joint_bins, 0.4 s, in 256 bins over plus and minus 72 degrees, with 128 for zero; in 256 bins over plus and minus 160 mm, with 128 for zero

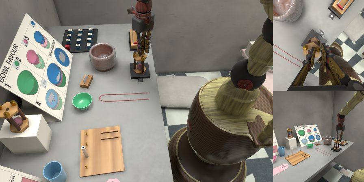R joints 31 -6 26 102 0 58 -160, 431 -239 128, 0 1 -100, -78 -63 0, 19. Torso joints 28. Camera 520 569 801, -5 -64 -77, -100 8 0

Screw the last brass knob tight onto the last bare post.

128 128 128 128 128 128 118 15 128
